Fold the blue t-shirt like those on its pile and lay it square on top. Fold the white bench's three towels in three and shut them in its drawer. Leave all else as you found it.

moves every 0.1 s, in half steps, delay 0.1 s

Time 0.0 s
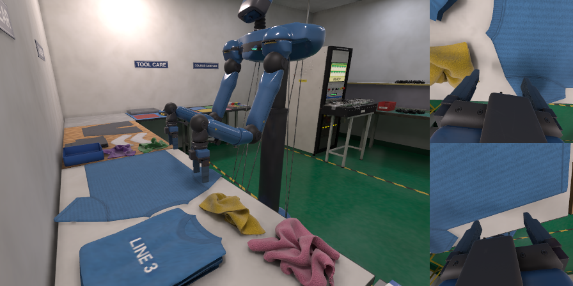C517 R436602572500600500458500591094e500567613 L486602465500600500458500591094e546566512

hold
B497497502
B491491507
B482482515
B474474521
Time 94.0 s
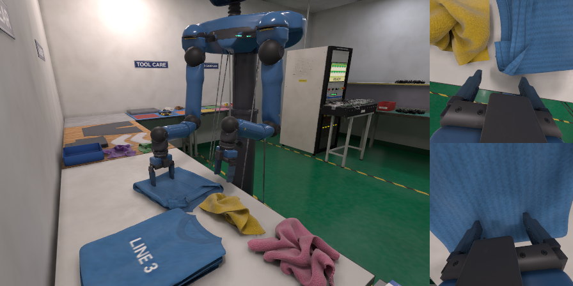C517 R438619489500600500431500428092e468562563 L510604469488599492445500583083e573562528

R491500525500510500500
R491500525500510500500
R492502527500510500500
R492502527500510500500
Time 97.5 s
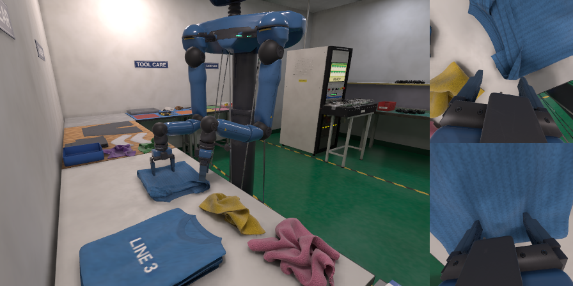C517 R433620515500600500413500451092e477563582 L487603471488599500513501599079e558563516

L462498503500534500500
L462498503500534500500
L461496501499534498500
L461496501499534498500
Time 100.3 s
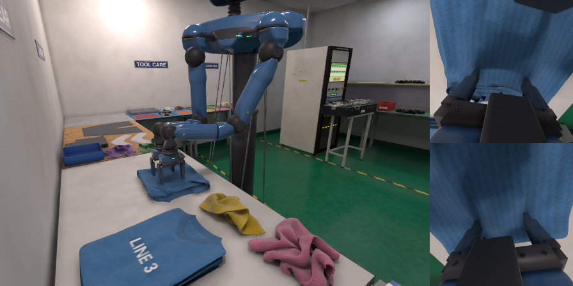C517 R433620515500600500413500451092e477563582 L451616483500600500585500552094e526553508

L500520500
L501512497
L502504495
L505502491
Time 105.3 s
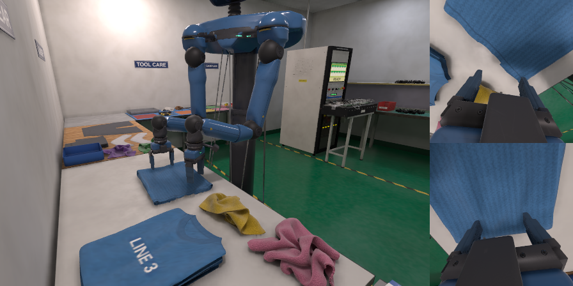C517 R432610514500600500415500447092e475563580 L481602465499600500536500593082e546560508

R500490474500468500500 L515502520502468499500
R501492467500468500500 L513502521500468500497
R504492459500468500500 L512502519500468500500
R505492455500468500494 L510502519500468500497
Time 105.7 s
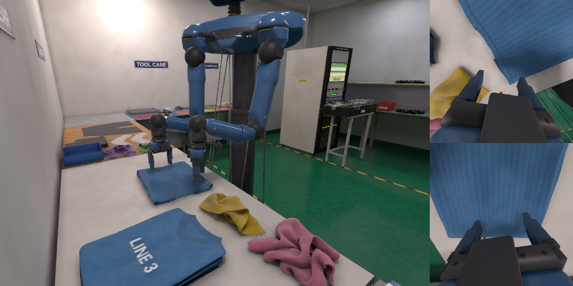C517 R432608508500600500429500429089e472563576 L484603469500600500512500599076e550561511

R504494448500468500500 L510502518500470500500
R504494444500470500500 L508502514500470500497
R507494440499470498500 L508504514502468499500
R509494440499468498495 L505504513502468499497
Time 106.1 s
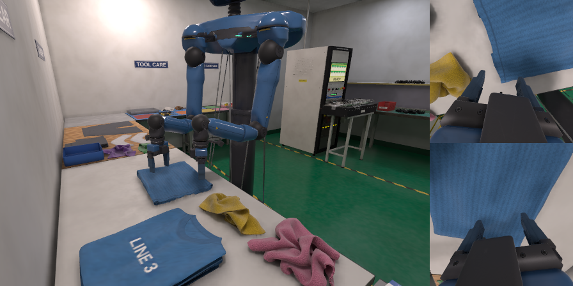C517 R433606497500600500449500414083e468562567 L486603473500600500487500599070e553562513

R509494440500468500500 L503502512500470500500
R509494440498468501497 L502502510500470500497
R512496441498468501500 L499504509500468500500
R513496443500468500500 L499504507500470500500
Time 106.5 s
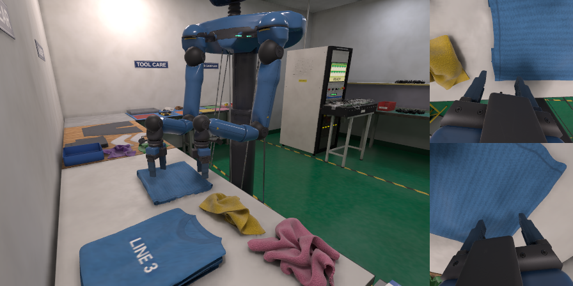C517 R435605483500600500471500404075e465560556 L487604476500600500464500593064e555562515

R512496447500470500500 L498504505500482500500
R514498451500470500495 L498506505500494500500
R515498459500468500500 L498506505
R517498464497468499500 L495506504500500500500
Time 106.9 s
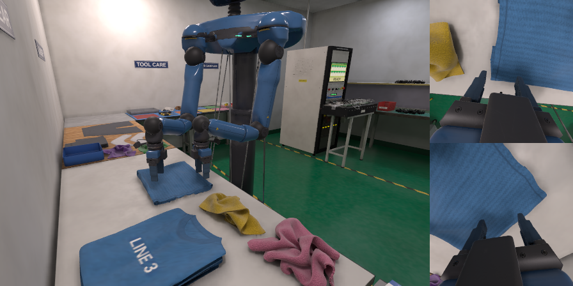C517 R438605471500600501495501400070e463557545 L487605477500600500450500587064e555562515

R517500469497470499500 L495508504
R517504473500472500497 L495508504
R517508478500472500500 L495508504
R517510478500472500500 L494510502500498500500
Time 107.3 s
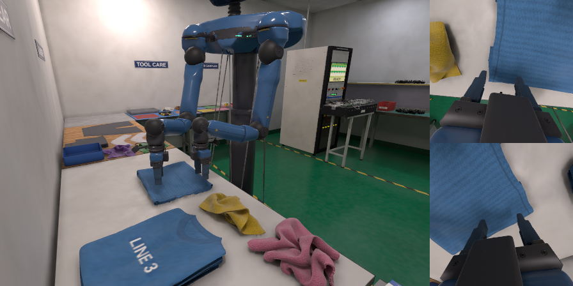C517 R441605464500600500519500402067e463555540 L486607478500600500450500587064e555562515

R517514478500474500500 L494510502
R516518480498474501497 L494510501
R514518481498472501500 L494512501
R515516483500474500500 L494510501
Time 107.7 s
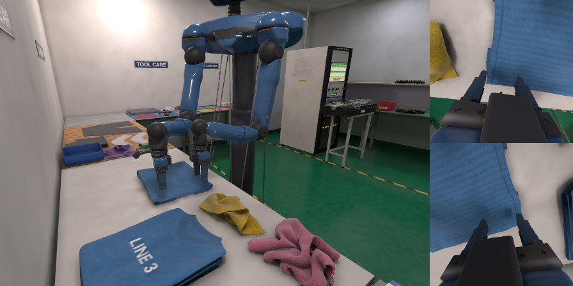C517 R445608459500600500540500408064e463553536 L484609478500600500449500586064e554562515

R509510492500484500500 L496506500
hold
hold
hold
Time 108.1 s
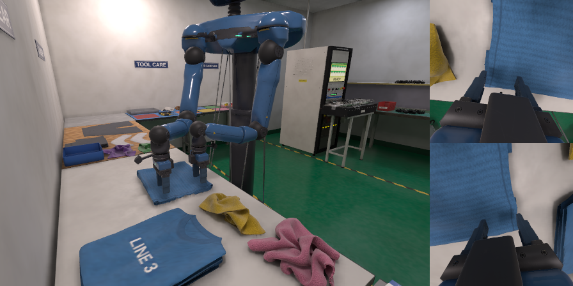C517 R447611456500600500551500414064e464552534 L483611478500600500449500586064e554562515

hold
R499508507 L498508505
R497518512503500501500 L493518509503500501500
R495520515 L492520512503500503500
R497518512503500501500 L493518509
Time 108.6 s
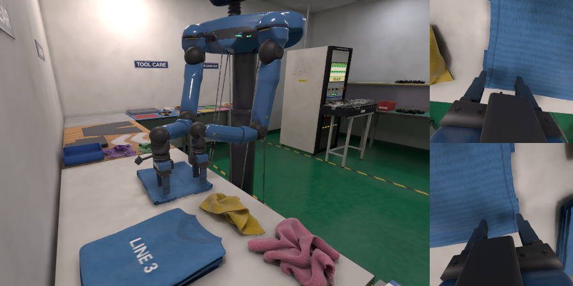C517 R447613458499600501551501414064e464553535 L483613479500600501449499586064e554562515

R498518510503500501500 L497516508503500501500
R498516505503500501500 L498516505
R499514503 L499514503
R500512500 L498514501501500502500
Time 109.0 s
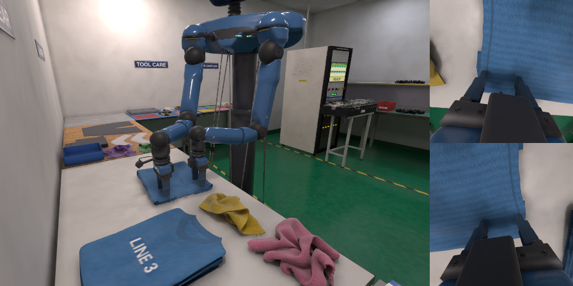C517 R446617460499600503551503414064e464553536 L482617481499600503449497586064e554562515

R500512500 L500514500
R500512500 L500512500
R501510502 L500510500
R501510502 L500508500
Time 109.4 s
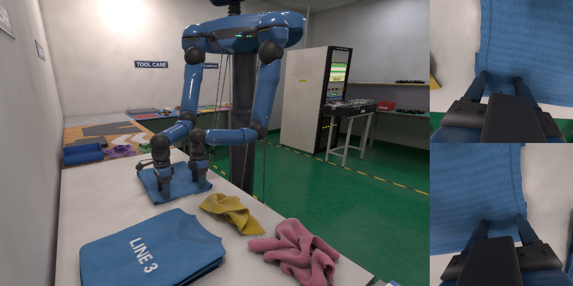C517 R446620460499600503551503414064e464553536 L481620481498600503449496586064e554562515

L500508500
R500506500
hold
hold
